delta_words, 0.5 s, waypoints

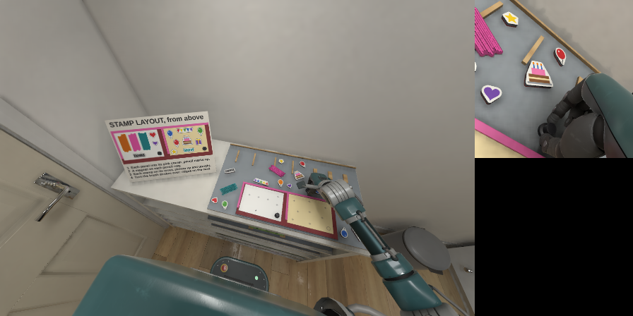R 323 664 307, 1 100 0, 24 0 97, 4, tips 15 33 124, 16 61 125, 7 44 74, -10 40 66, -22 39 59. Base. Head 14 54. Camera 696, 0 81 59, 100 0 0

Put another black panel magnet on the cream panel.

R right 0 close 4t501512497i502489497m500500495r500500496l501500497
